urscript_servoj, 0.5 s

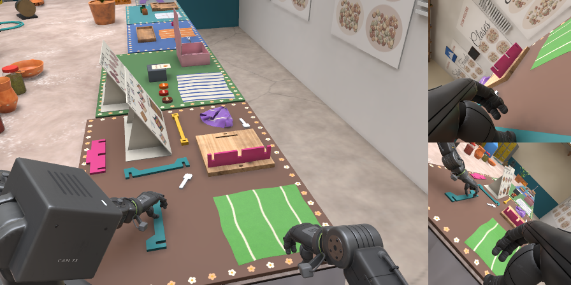R joints 107 71 -93 117 108 -52 -10, 472 -191 230, 10 15 -98, 57 80 18, 26, tips 12 20 104, 20 59 105, 5 59 105, -8 34 55, -18 33 50. L joints 91 66 -121 108 -3 -40 105, 585 316 31, 46 0 -89, -89 -2 -46, 24, tips 13 -21 105, 20 -57 105, 5 -58 105, -8 -34 56, -18 -33 50. Torso joints 637. Base. Camera -67 -355 851, 70 48 -52, 55 -83 -2
servoj([1.8640, 1.2452, -1.6236, 2.0490, 1.8928, -0.9111, -0.1774]) # right
rq_move(172) # right
set_thumb([0.012, 0.020, 0.104]) # right
set_index([0.020, 0.059, 0.105]) # right
set_middle([0.005, 0.059, 0.105]) # right
set_ring([-0.008, 0.034, 0.055]) # right
set_little([-0.018, 0.033, 0.050]) # right
servoj([1.5936, 1.1580, -2.1192, 1.8865, -0.0502, -0.6965, 1.8331]) # left
rq_move(178) # left
set_thumb([0.013, -0.021, 0.105]) # left
set_index([0.020, -0.057, 0.105]) # left
set_middle([0.005, -0.058, 0.105]) # left
set_ring([-0.008, -0.034, 0.056]) # left
set_little([-0.018, -0.033, 0.050]) # left
set_torso([0.637])
set_base([0.000, 0.000, 0.0000])

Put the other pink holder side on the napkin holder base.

servoj([1.8641, 1.2447, -1.6233, 2.0479, 1.8941, -0.9113, -0.1782]) # right
rq_move(171) # right
set_thumb([0.013, 0.020, 0.104]) # right
set_middle([0.005, 0.058, 0.105]) # right
set_ring([-0.009, 0.034, 0.055]) # right
servoj([1.5500, 0.9686, -2.0641, 1.8141, 0.0202, -0.7981, 1.8406]) # left
rq_move(161) # left
set_thumb([0.016, -0.015, 0.106]) # left
set_ring([-0.008, -0.034, 0.055]) # left
set_base([0.000, 0.000, -0.0001])
